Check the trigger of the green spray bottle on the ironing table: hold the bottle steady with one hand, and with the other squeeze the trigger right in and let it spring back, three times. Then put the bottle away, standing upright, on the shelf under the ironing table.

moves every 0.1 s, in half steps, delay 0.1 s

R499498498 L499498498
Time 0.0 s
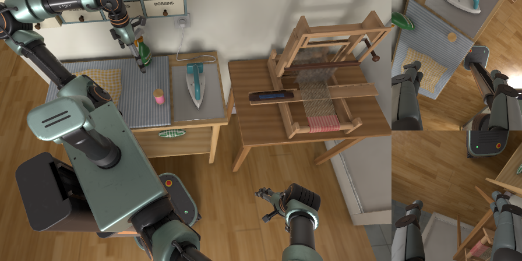C565 R564706270500600500444500583126t500425646i512574647m488574647e528601216 L437654399500600500556500417126t500575645i512426647m488426647e359607387

R499494498 L499496498
R499486498e500488500 L499486498e501488502
R499474498e501474502 L497474497e500478503
R499462498e501462502 L496462498e500464503
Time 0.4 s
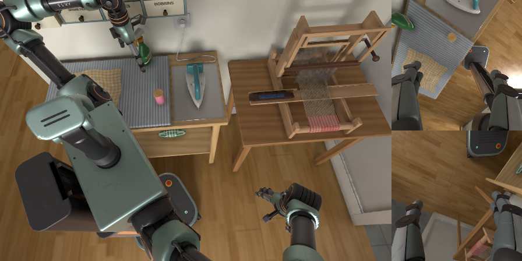C565 R564704270500600500444500583126t500425646i512574647m488574647e528599216 L437651399500600500556500417126t500575645i512426647m488426647e359604387

R499452498e497456500 L496452498e502452493
R499444498e496454498 L499444498e504442486
R497450497e497454500 L499450498e502448493
R497452497e498454501 L499452498e502452496
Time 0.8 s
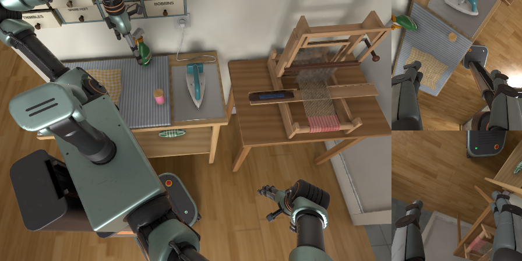C565 R564693269500600500444500583126t500425646i512574647m488574647e527589216 L437641399500600500556500417126t500575645i512426647m488426647e360593385

R497458500e501458502 L499458498e500458503
R498458501e501458502 L497458500e500458503
R497456500e501458502 L497458500e500458500
R499458498e500460500 L499458498e500460500
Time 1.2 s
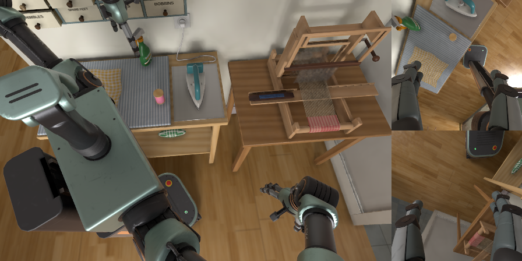C565 R564684270500600500444500583126t500425646i512574647m488574647e527580216 L437632400500600500556500417126t500575645i512426647m488426647e360585385

R497458497e500458500 L497458497e500458500
R499458498e501458502 L497458497e501458502
R499458498e501458502 L499458498e501458502
R499456498e501458502 L499456498e501456502
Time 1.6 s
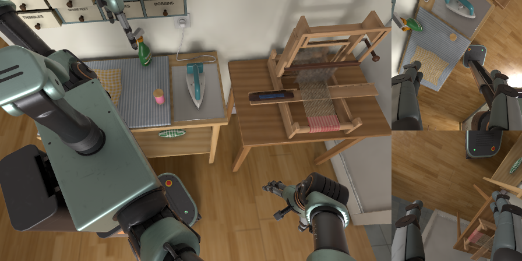C565 R564676270500600500444500583126t500425646i512574647m488574647e527572216 L437624399500600500556500417126t500575645i512426647m488426647e360576385

R499456498e500456500 L497456500e500456500
R499456498e500458500 L497456500e500458500
R497458497e501460502 L497458497e501460502
R496464498e504460502 L497464497e498466510
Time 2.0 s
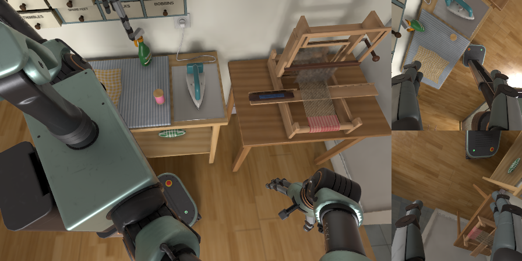C565 R564667269500600500444500583126t500425646i512574647m488574647e527563216 L437615399500600500556500417126t500575645i512426647m488426647e360567385

R497476500e507468505 L499476498e499478517
R499488498e505484503 L497488500e499490511
hold
hold
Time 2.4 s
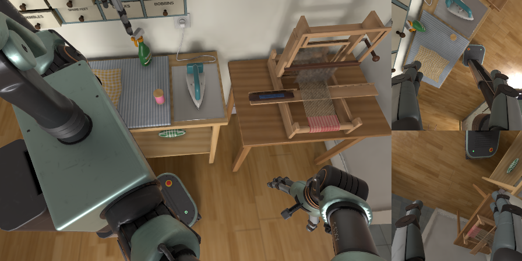C565 R564664270499600500444500583126t500425646i512574647m488574647e528559216 L437612400500600500556500417126t500575645i512426647m488426647e359564388

L497498497
hold
R497498500t500503500i500497500m500497500 L500500497t500497500i500504500m500504500
R500500506505504503500t500512500i500489500m500489500 L513510497496492498500t500488500i500512500m500512500
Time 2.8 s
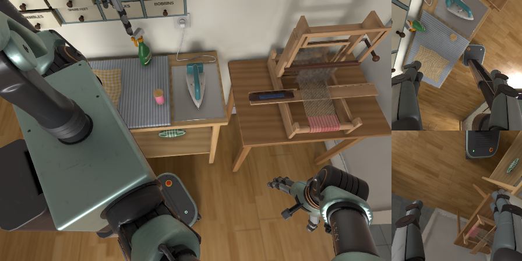C565 R564664270500600500444500583126t500426646i512573647m488573647e528559216 L437612399500600500556500417126t500574646i512427647m488427647e359564387

R502504514512508508500i500488500m500488500 L529526496492484497500t500488500i500512500m500512500
R504508523519512513500t500510499i500489499m500489499 L546542494489476496500t500490500i500511500m500511500
R507510529522516516500t500507499i500490499m500490499 L559552491486470496500t500493500i500511500m500511500
R508510530525518516500t500506500i500489500m500489500 L564556491483468496500t500494500i500504500m500504500
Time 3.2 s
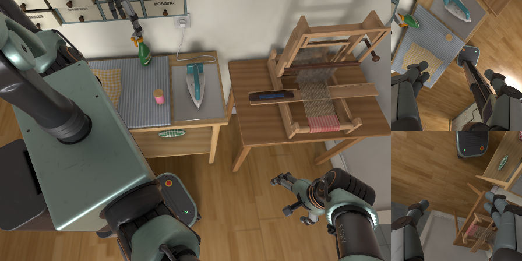C565 R565666275491599514454483587099t500440645i512556646m488556646e530562215 L448622398503600491570492429099t500560646i512444647m488444647e367559389

R508508533527518516500t500506500i500488500m500488500 L566560490482466492500t500494500i500504500m500504500
R505508533529518517500t500506500i500494500m500494500 L563562490482464492500t500499500
R502510533529518517500t500507500i500495500m500495500 L560562490482464492500t500492501i500512500m500512500
R502510533527520516500t500508500 L560560492485464492500t500499500i500502500m500502500
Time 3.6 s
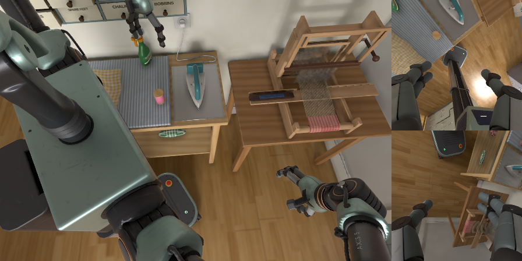C565 R566668282483593533467463587085t500447645i512548646m488548646e534567213 L460634396510598481584481448091t500556646i512447647m488447647e379554394

R504510531527520516500t500504501i500493500m500493500 L560562492484464490500t500495500i500504500m500504500
R505510530527520516500t500499500i500499500m500499500 L557560492485464489500t500501499i500496500m500496500
R502510530527522516500t500501500i500499500m500499500 L556562494485464489500
R500508530529522515500t500514499i500491500m500491500 L551562495486464491500
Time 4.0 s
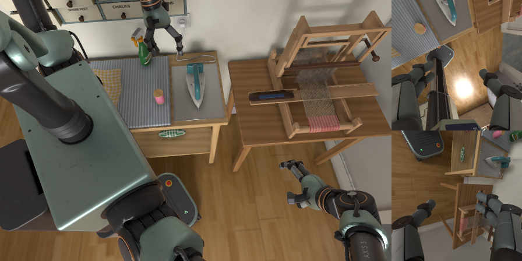C565 R568670291479581555488442580077t500450646i512545647m488545647e537573212 L475649395523594473593471478089t500554646i512448647m488448647e392553399

R498508528528522513500t500503500i500501500m500501500 L547560496485464489500
R498508525528524513500 L543558494487464488500
R496506525526524512500t500495500 L540558497487464488500
R494504524525526510500 L534556499489464488500
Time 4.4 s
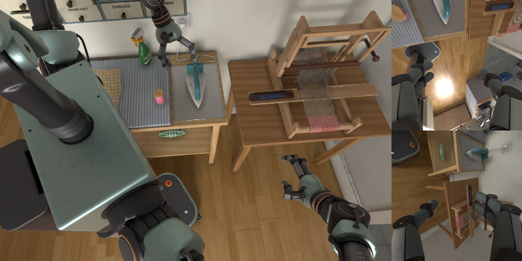C565 R568672297483566573507427568075t500453646i512545647m488545647e539580208 L485662394537588472593463506089t500554646i512447647m488447647e402556404

R493504519525526510500 L530556500489464488500
R490504516525528510500 L523554501490464485500
R489502515522528510500 L518552503490462485500
R488498513521528508500 L510548505492464485500
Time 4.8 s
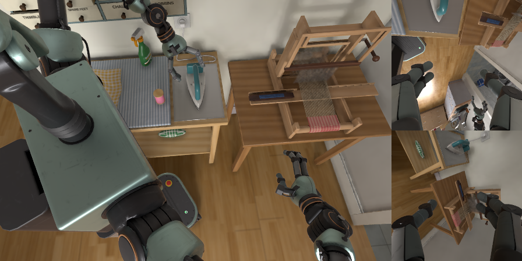C565 R567673301493554584523419554075t500453646i512546647m488546647e538589201 L490672395551583476585456529089t500554646i512447647m488447647e408563411

R486496512519528507500 L505544506494466487500
R487496509517528507500 L502538506494468487500
R487496506514528507500 L494534508495468488500
R486496505514528507500 L489534512495468488500
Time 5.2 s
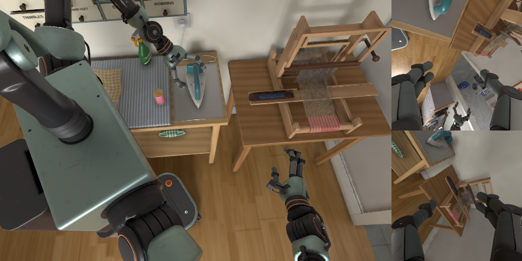C565 R566673303509543590537415537075t500453646i512546647m488546647e533601192 L492681396563577486571451551090t500554646i512447647m488447647e408573417

R483496507514530507500 L485534513497468487500
R481494509515532508500 L479536516495464486500
R484492509515532508500 L475534520495462486500
R488494511514530509500e433630482 L469532522494462487500e455570518
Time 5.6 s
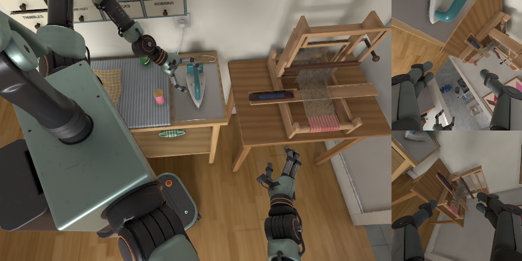C565 R563672306529534589549414516075t500453646i512546647m488546647e522624183 L488689401572569503548447570090t500554646i512447647m488447647e402585422

R491496514513528512500 L466530525494464487500
R490498519513524515500 L461532529492464485500
R491498524513518518500 L458530531494464484500
R495500528513514521500 L454530535494464484500
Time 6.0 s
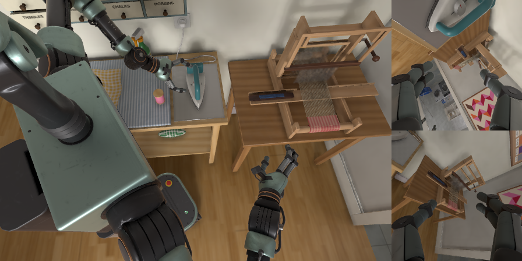C565 R562672309539530587559419502075t500453646i512546647m488546647e506654186 L481695407576562517525447581090t500554646i512447647m488447647e388602423

R502504536514512522500 L452530537494464487500
R506508546517508525500 L449530539492462485500
R509512556518504527500 L449528542492464485500e418566458
R514516565519500531500 L446528545492464485500e423560456
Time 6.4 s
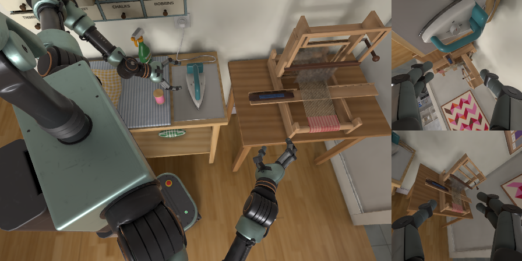C565 R564674321538527588574434488075t500453646i512546647m488546647e494678207 L470702417575555536494451587090t500554646i512447647m488447647e372616417

R514516570519496531500 L443528545492464485500e450538467
R518518575521492530500 L442528543492466485500e457534466
R520522581522490531500 L443528545493466483500e446542454
R520522581521490532500 L442528546493466483500e445544447
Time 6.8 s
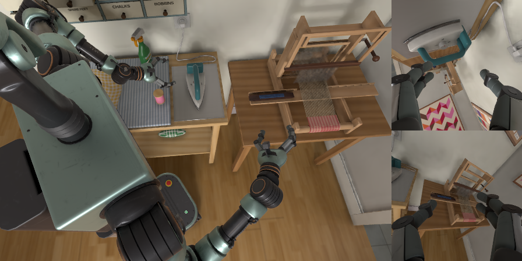C565 R567678338527520594588454484075t500453646i512546647m488546647e492689232 L458708427570549551467459585090t500554646i512447647m488447647e361624409

R519522582519488531500 L438528547493466483500e454542447
R520522583519488531500 L436528546493468483500
R522524585518488529500 L436528546494468484500
R523524586518488532500 L435530550493466483500
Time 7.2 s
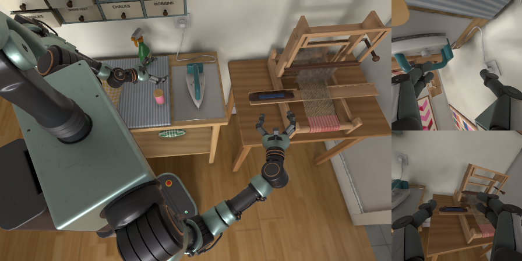C565 R571682354516513598596474487075t500453646i512546647m488546647e497689253 L446714437563544563446467577090t500554646i512447647m488447647e352632399

R522524585516488531500 L435530550493468483500
R519522579515490529500 L430530548493468483500
R517520570513492526500 L428530548493468483500
R513516558510494520500 L428530548493468480500
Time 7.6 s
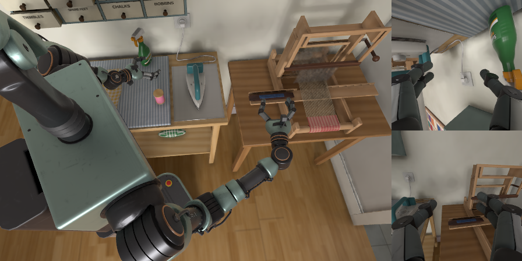C565 R575687372507504600600496493075t500453646i512546647m488546647e505684269 L431721448553541574426480564090t500554646i512447647m488447647e349638391

R509510543506494516500 L431530545494470481500
R505506530505496512500 L431530542494470481500
R503502513504498507500 L440524537495474483500
L447520534495476486500
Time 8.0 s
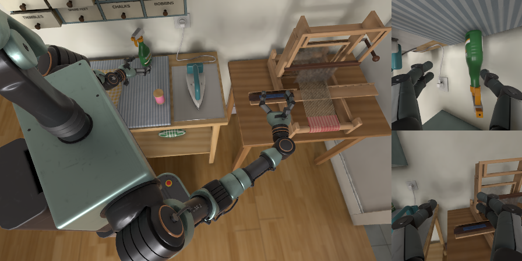C565 R576689379503500600600505497075t500453646i512546647m488546647e510680275 L417727458542538582412493548090t500554646i512447647m488447647e347644385

L459516526496482490500
L469512516498486491500
L484504506
L496498501
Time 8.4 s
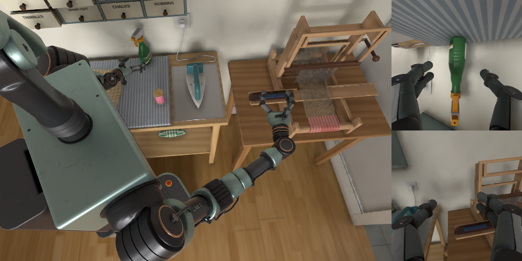C565 R576689379503500600600506497075t500453646i512546647m488546647e510680275 L411730462536537586408500539090t500554646i512447647m488447647e348647383

hold
hold
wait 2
R499496496 L500494494
R498496494
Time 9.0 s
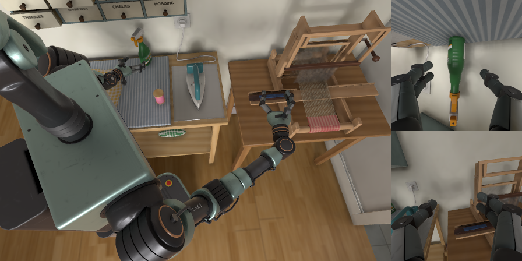C565 R576689379503500600600506497075t500453646i512546647m488546647e510680275 L411730462536537586408500539090t500554646i512447647m488447647e348647384

hold
hold
hold
L509506516t500493500i500505500m500505500
L518516535i500510500m500510500
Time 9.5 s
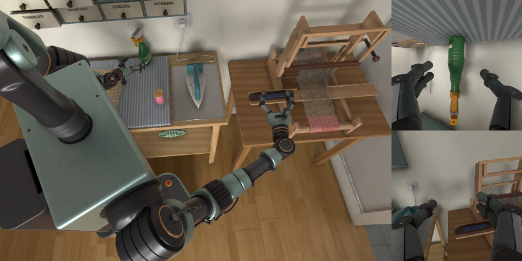C565 R576689379503500600600505497075t500453646i512546647m488546647e510680274 L412730463536537586408500539088t500553646i512448647m488448647e348648383

L524524551
L526526557498498501500t500498500i500504500m500504500
R500498497 L524524554i500503500m500503500
L518518545
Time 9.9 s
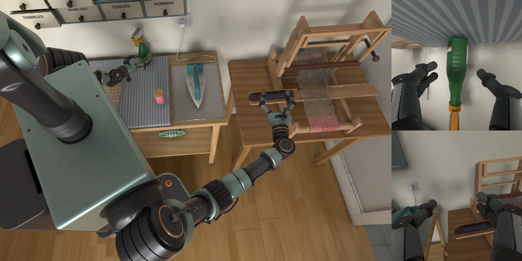C565 R576689379503500600600505497075t500453646i512546647m488546647e510680274 L416735473535538586408500538075t500548646i512456647m488456647e356659382

L513514533t500497500
L511508525t500501500i500500499m500500499
L506504513t500494500i500505500m500505500
Lt500498500i500500499m500500499
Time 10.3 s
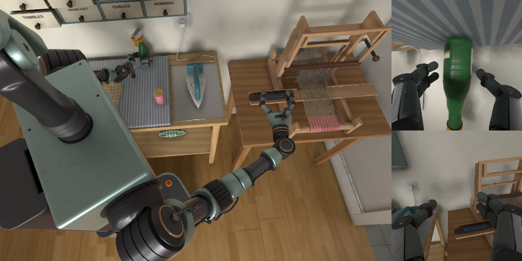C565 R576689379503500600600506497075t500453646i512546647m488546647e510680274 L419739481535538586407500538071t500546646i512458647m488458647e361664383

Lt500494500i500504500m500504500
Lt500497500i500504500m500504500
Lt500495500i500505500m500505500
Lt500495500i500505500m500505500
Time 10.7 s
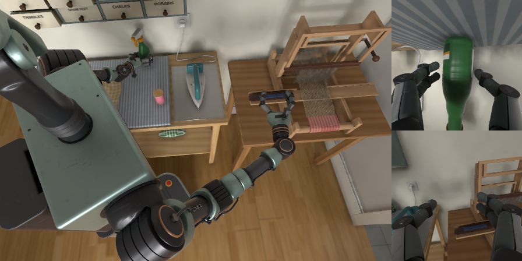C565 R576689379503500600600505497075t500453646i512546647m488546647e510680274 L419739481535538586407500538061t500541646i512462647m488462647e361664383

Lt500495500i500505500m500505500
Lt500495500i500505500m500505500
Lt500495500i500505500m500505500
Lt500495500i500505500m500505500
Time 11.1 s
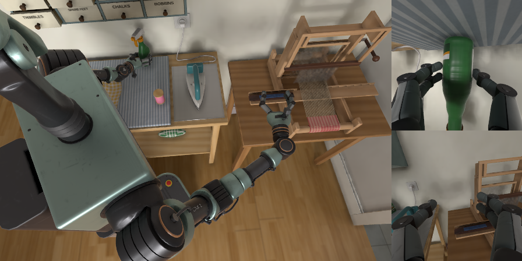C565 R576689379503500600600506497075t500453646i512546647m488546647e510680274 L419739481535538586407500538052t500536646i512467647m488467647e361664383

Lt500495500i500505500m500505500
Lt500499500i500501500m500501500
Lt500490498i500507499m500507499
Lt500480494i500514496m500514496
Lt500474492i500519495m500519495
Lt500476492
Lt500475492i500519495m500519495
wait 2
L499474498
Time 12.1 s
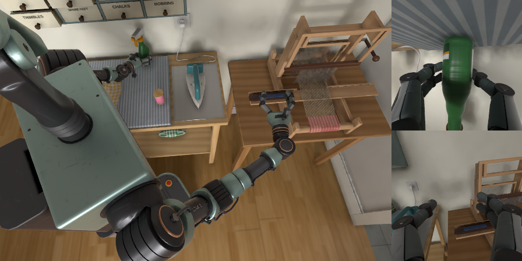C565 R576689379503500600600505497075t500453646i512546647m488546647e510680274 L419739481535538586407500538044t500532645i512470646m488470646e361664383

L500452494502502499500
L511438479502504499500
L521436457502508499500
L534444438503512500500
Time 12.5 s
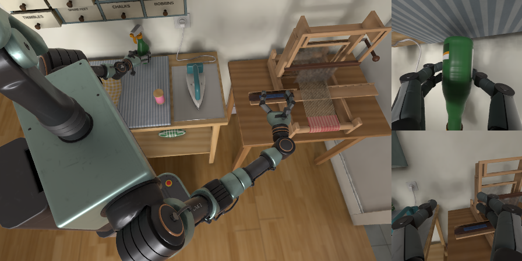C565 R576689379503500600600505497075t500453646i512546647m488546647e510680274 L421729477538538585409500540044t500532645i512470646m488470646e355653388

L543454425501516502500
L545464418500518500500
L546468416502522499500
L544472416503522500500
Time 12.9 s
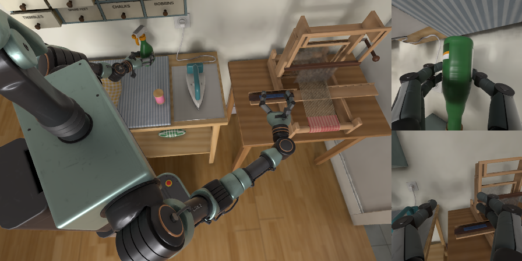C565 R576689379503500600600506497075t500453646i512546647m488546647e510680274 L429722463546538580413500550044t500532645i512470646m488470646e351644390

L545472412503524500500
L542474415504524499500
L542472415503524497500
L539470415503524497500
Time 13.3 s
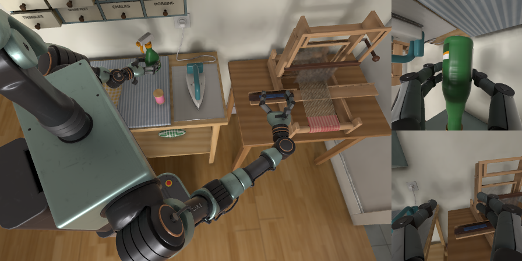C565 R576689379503500600600505497075t500453646i512546647m488546647e510680274 L439717446559536572423499564044t500532645i512470646m488470646e348641389

L539468415505524496500
L538468413506524495500
L535470413505524496500
L531476408503524495500
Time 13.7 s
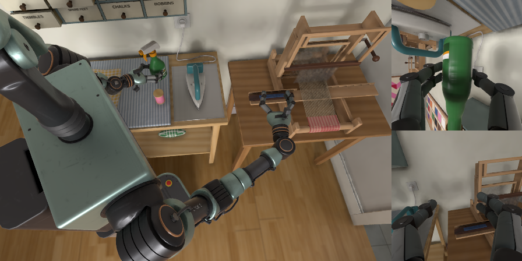C565 R576689379503500600600506497075t500453646i512546647m488546647e510680274 L449711426573532560437499577044t500532645i512470646m488470646e345641384

L530482407502526496500
L526492405500526497500
L524500404500526500500
L522508404498526501500
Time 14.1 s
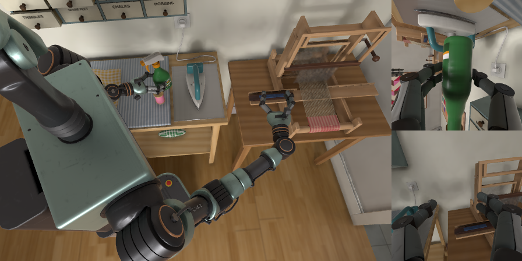C565 R576689379503500600600505497075t500453646i512546647m488546647e510680274 L454709409582531548450499586044t500532645i512470646m488470646e341646369

L521510406498528504500
L528510414497528505500
L536506426495528507500
L533504444495522504500
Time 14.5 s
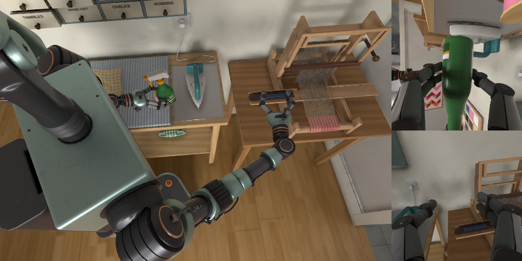C565 R576688379503500600600505497075t500453646i512546647m488546647e510680274 L461712388589535529469499595044t500532645i512470646m488470646e341653354

L523500466497516503500
L515498481498510501500
L511500485498508501500
L512500484499508498500
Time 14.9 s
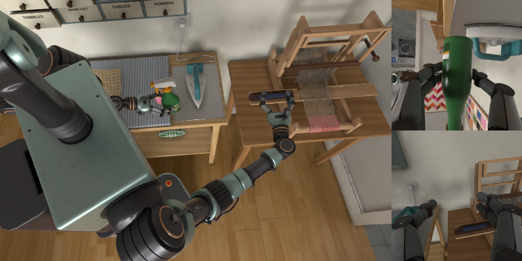C565 R576689379503500600600506497075t500453646i512546647m488546647e510680274 L465713383590537521477500597044t500532645i512470646m488470646e343656350

L514496482500508497500
L514496482500508497500
L512498484499508498500
L511498485499508498500
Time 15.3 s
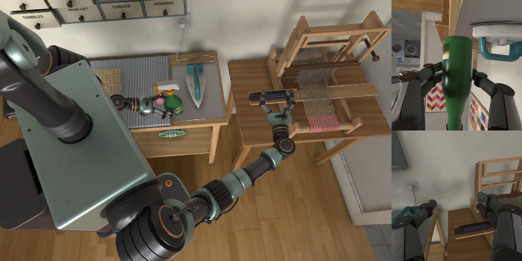C565 R576689379503500600600506497075t500453646i512546647m488546647e510680274 L468713380592536517482501598044t500532645i512470646m488470646e345659348

L531498484500510497500
L562498480500516497500
L587494484500516497500
L598492491502514499500
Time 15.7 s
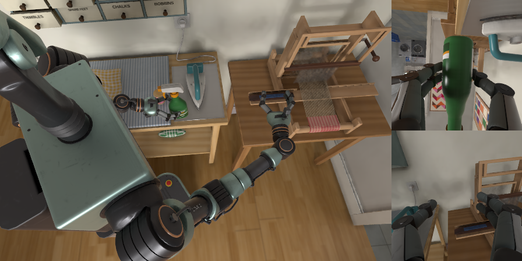C565 R576689379503500600600505497075t500453646i512546647m488546647e510680274 L477713377593535508491501600044t500532645i512470646m488470646e356670341

L598492499
L594490507501504502500
L594488513
L592488517500500503500
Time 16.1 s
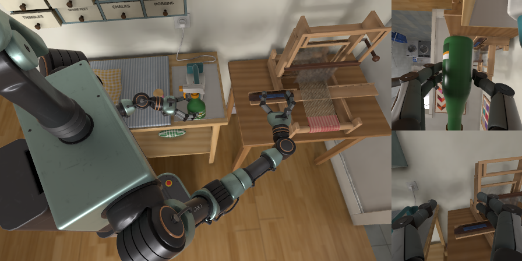C565 R576689379503500600600506497075t500453646i512546647m488546647e510680274 L498712378594535504496500600044t500532645i512470646m488470646e378685334

L589490520500496503500
L592490523
L593490524499496498500
L592490526497496500500
